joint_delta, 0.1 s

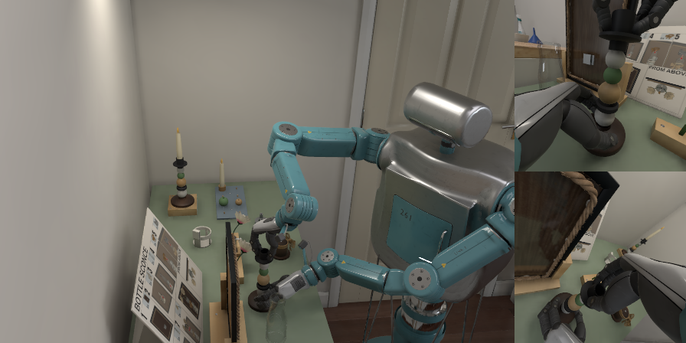R joints 109 30 -108 97 76 -107 143, 521 -233 185, 0 0 -100, 18 -98 0, 22, tips 15 28 125, 24 65 125, 6 65 125. L joints 52 -18 -87 56 -24 -58 144, 520 -232 30, 41 -67 -62, -90 -43 -13, 54, tips 16 -12 124, 21 -81 125, 4 -81 125. Torso joints 278. Base. Camera 1236 632 1068, -54 -69 -48, -79 61 2

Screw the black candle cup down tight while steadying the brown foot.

R523502469516501532480501t500499500i500501500m500501500 L496496497478502511505498t492499500i500500500m498503500 B500500500
